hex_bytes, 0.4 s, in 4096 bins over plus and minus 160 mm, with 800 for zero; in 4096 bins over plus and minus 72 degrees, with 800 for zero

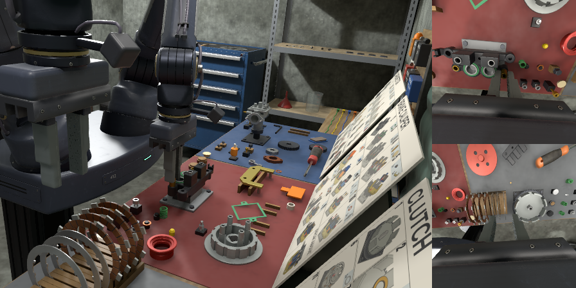R -159 188 394, 0 100 0, -40 0 -92, 31. L -66 335 714, 0 100 0, -40 0 -91, 12. Base. Camera 411, 3 34 94, 100 -8 0

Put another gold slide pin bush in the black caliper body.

800800800800800800B738067FF889800800800F02800800800
